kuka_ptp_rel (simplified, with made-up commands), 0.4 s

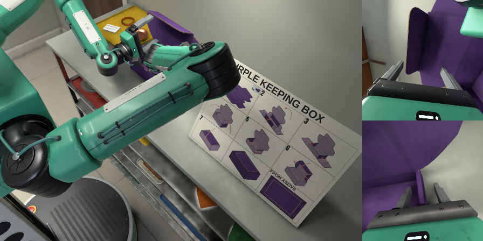R joints 109 18 -126 106 -121 57 -79, 647 -57 26, 58 1 -82, 1 -100 0, 60. L joints 95 27 -118 123 -16 -102 23, 624 89 179, 99 3 17, 17 1 -99, 101. Torso joints 539. Base. Camera 87 -659 802, 42 46 -78, 74 -67 0

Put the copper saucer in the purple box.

L: PTP_REL {A1 0.02, A2 0.03, A3 -0.04, A4 0.00, A5 -0.03, A6 0.07, A7 -0.01}
L: GRIP(110.0)
